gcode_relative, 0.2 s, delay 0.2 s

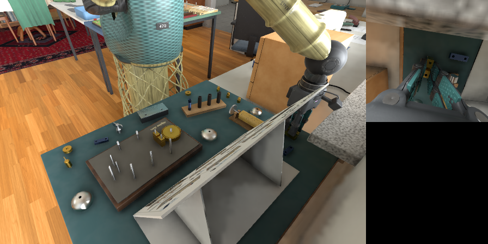R 816 177 37, 0 0 -100, 6 -100 0, 14. Base. Camera 1069 -358 470, -67 35 -65, 47 88 -1

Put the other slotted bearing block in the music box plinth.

G91 G1 X0.2 Y0.0 Z12.8 A0.0 B0.0 C0.0 S6.9
